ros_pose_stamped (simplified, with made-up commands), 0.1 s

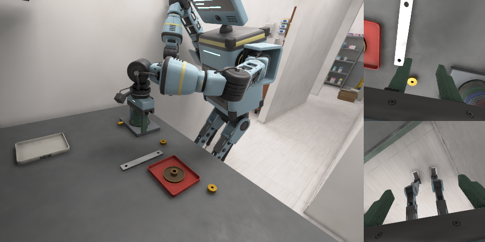R 358 -71 118, 0 0 -100, 0 -100 0, 110. L 605 315 115, 0 0 -100, 30 -95 0, 42. Base. Camera 737 905 461, -41 -79 -46, -91 40 12
right_pose: {position: {x: 0.3584, y: -0.0713, z: 0.1181}, orientation: {x: -1.000, y: 0.000, z: 0.000, w: 0.000}}
right_gripper: {position: 0.1100}
left_pose: {position: {x: 0.6053, y: 0.3150, z: 0.1147}, orientation: {x: -0.989, y: -0.151, z: 0.000, w: 0.001}}
left_gripper: {position: 0.0424}
base: {forward: 0.0000, left: 0.0000, turn_left: 0.000}

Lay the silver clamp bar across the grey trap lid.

right_pose: {position: {x: 0.3585, y: -0.0712, z: 0.1181}, orientation: {x: -1.000, y: 0.000, z: 0.000, w: 0.000}}
left_pose: {position: {x: 0.6138, y: 0.3510, z: 0.0837}, orientation: {x: -0.989, y: -0.151, z: -0.001, w: 0.002}}
base: {forward: 0.0001, left: 0.0002, turn_left: 0.000}
